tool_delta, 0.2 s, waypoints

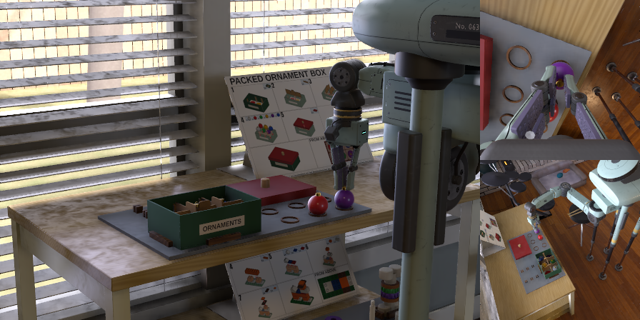R 241 487 1775, 0 100 0, 81 0 -59, 10. Base. Camera 558, 0 24 97, 100 0 0

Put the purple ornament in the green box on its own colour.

R499501487500500500499
